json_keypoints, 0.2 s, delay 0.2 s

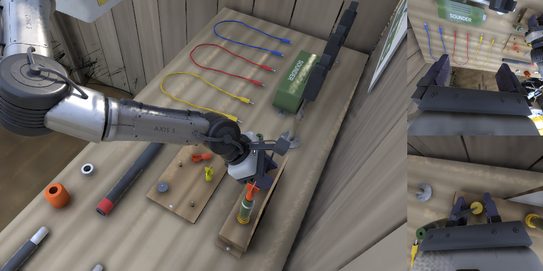R 677 -268 57, 67 23 -71, 33 -94 0, 35. L 583 14 368, 0 0 -100, 0 -100 0, 94. Base. Camera 718 -657 676, -28 53 -80, 87 50 2
{"right": {"points": [596.7, -295.5, 142.0, 667.3, -241.5, 56.8, 685.7, -293.7, 56.9]}, "left": {"points": [583.2, 14.4, 487.7, 583.2, -42.7, 367.7, 583.2, 71.3, 367.7]}, "base": [0.0, 0.0, 0.000]}

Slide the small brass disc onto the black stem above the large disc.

{"right": {"points": [559.7, -298.0, 157.8, 633.6, -248.5, 72.6, 648.8, -301.7, 72.8]}, "left": {"points": [583.0, 14.1, 487.7, 583.0, -42.9, 367.7, 583.0, 71.1, 367.7]}, "base": [-0.1, 0.0, 0.000]}
